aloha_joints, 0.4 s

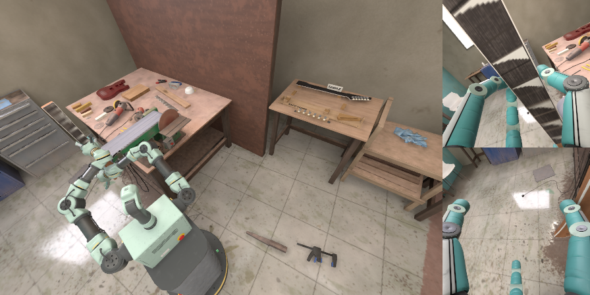R joints 119 7 -123 88 -133 35 38, 670 100 998, 71 45 -55, -6 -73 -68, 142, tips 0 -82 147, 69 39 148, -72 41 147. L joints 110 7 -80 80 52 -106 -160, 710 24 1275, 98 18 0, 18 -98 2, 36, tips 0 42 149, 9 -16 148, -10 -15 148. Torso joints 245. Base. Camera -515 -75 2022, 52 -42 -75, -71 -69 -11
[1.915, 0.123, -1.401, 1.395, 0.901, -1.850, -2.799, 0.26, 0.000, 0.042, 0.149, 0.009, -0.016, 0.148, -0.010, -0.015, 0.148, 2.074, 0.115, -2.146, 1.543, -2.316, 0.617, 0.665, 1.00, 0.000, -0.082, 0.147, 0.069, 0.039, 0.148, -0.072, 0.041, 0.147, 0.245, 0.000, 0.000, 0.000]

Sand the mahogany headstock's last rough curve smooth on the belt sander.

[1.917, 0.121, -1.401, 1.389, 0.898, -1.842, -2.803, 0.15, 0.000, -0.003, 0.129, -0.002, 0.015, 0.134, 0.001, 0.015, 0.134, 2.075, 0.117, -2.146, 1.542, -2.314, 0.622, 0.668, 1.00, 0.000, -0.082, 0.147, 0.078, 0.050, 0.142, -0.072, 0.042, 0.147, 0.245, 0.000, 0.000, 0.000]
